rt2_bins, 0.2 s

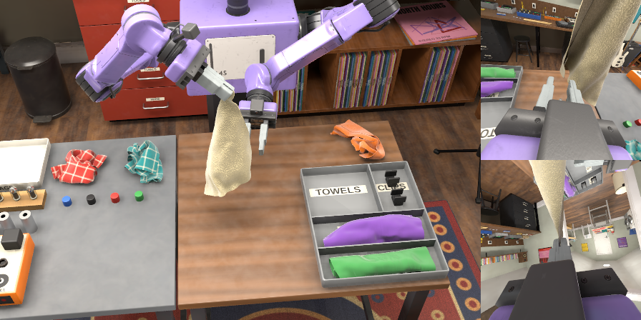R 548 -60 432, 32 75 -58, -92 39 -1, 2. L 493 2 206, 94 -20 -27, -21 -98 0, 29. Base. Camera 1461 -80 1177, -69 4 -72, 8 100 -2

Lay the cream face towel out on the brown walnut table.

0 128 128 128 128 128 128 247 135 126 128 128 128 129 177 128 128 128
